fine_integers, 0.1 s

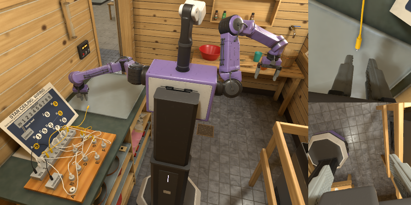R 349 -473 360, 0 0 -100, 0 -100 0, 94. L 172 686 111, 22 6 -97, -23 97 0, 23. Base. Camera -877 -84 1023, 76 19 -62, 24 -97 1
34874,-47273,36037,31408,7,3,9400,17242,68630,11072,-3349,28920,441,2336,0,0,0

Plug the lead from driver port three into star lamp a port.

34832,-47254,36054,31412,7,8,9400,17703,68421,8356,-3407,28961,416,2336,-15,-1,-1
